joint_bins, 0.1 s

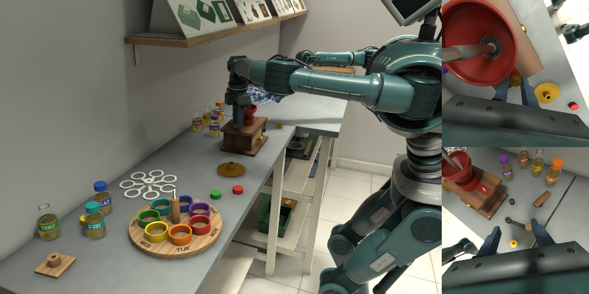R joints 59 74 -61 107 -86 53 -19, 507 -292 135, 46 46 -76, 71 -71 0, 63. L joints 94 8 -99 61 -81 82 -84, 557 16 115, 0 -5 -100, -69 73 -3, 24. Torso joints 416. Base. Camera 167 1106 547, 35 -84 -42, -92 -39 1

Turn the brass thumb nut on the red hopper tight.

128 128 128 128 128 128 128 146 128 128 128 128 128 128 128 43 128 128 128 128
